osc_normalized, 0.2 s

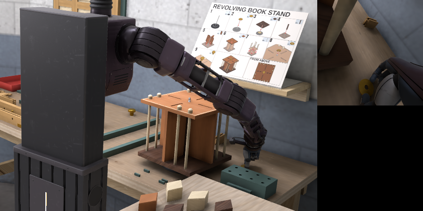R 578 -302 4, 1 -1 -100, 92 39 0, 16, tips 14 17 91, 14 56 92, 5 37 55, -8 34 50, -18 33 45. Base. Camera -1036 -877 696, 82 50 -27, 53 -84 6

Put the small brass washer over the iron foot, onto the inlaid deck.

[-0.025, -0.018, 0.138, 0.000, 0.003, 0.029, 0.96, 0.000, 0.000, 0.000, -0.001, -0.006, -0.002, 0.000, 0.007, -0.002, 0.000, 0.006, -0.009, -0.001, 0.007, -0.003, 0.000, 0.000, 0.000]
